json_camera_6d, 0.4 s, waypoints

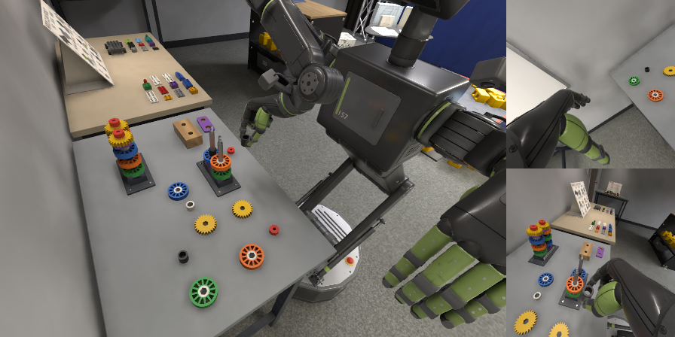R -17 -77 592, -43 75 50, -44 -66 61, 9, tips 15 29 124, 16 62 125, 6 44 68, -10 40 60, -20 38 54. L 203 104 278, -7 70 71, 84 -34 41, 96, tips 15 12 123, 21 -106 124, 4 -106 125, -13 -107 122, -28 -104 102. Base. Camera 565, 7 -70 -71
{"right": {"position": [-0.017, -0.077, 0.592], "rotation": [-0.788, -0.037, -0.615, -0.444, -0.658, 0.608], "gripper": 0.009, "thumb": [0.015, 0.029, 0.124], "index": [0.016, 0.062, 0.125], "middle": [0.006, 0.044, 0.068], "ring": [-0.010, 0.040, 0.060], "little": [-0.020, 0.038, 0.054]}, "left": {"position": [0.203, 0.104, 0.278], "rotation": [-0.531, -0.633, 0.564, 0.845, -0.340, 0.414], "gripper": 0.096, "thumb": [0.015, 0.012, 0.123], "index": [0.021, -0.106, 0.124], "middle": [0.004, -0.106, 0.125], "ring": [-0.013, -0.107, 0.122], "little": [-0.028, -0.104, 0.102]}, "base": [0.000, 0.000, 0.000]}

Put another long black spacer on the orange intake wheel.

{"right": {"position": [-0.062, -0.104, 0.597], "rotation": [-0.807, -0.073, -0.586, -0.391, -0.677, 0.623], "gripper": 0.000, "thumb": [0.015, 0.036, 0.122], "index": [0.016, 0.055, 0.123], "middle": [0.006, 0.044, 0.068], "ring": [-0.010, 0.040, 0.060], "little": [-0.020, 0.038, 0.054]}, "left": {"position": [0.203, 0.104, 0.278], "rotation": [-0.531, -0.633, 0.564, 0.845, -0.340, 0.413], "gripper": 0.096, "thumb": [0.015, 0.012, 0.123], "index": [0.021, -0.106, 0.124], "middle": [0.004, -0.106, 0.125], "ring": [-0.013, -0.107, 0.122], "little": [-0.028, -0.104, 0.102]}, "base": [0.000, 0.000, 0.000]}
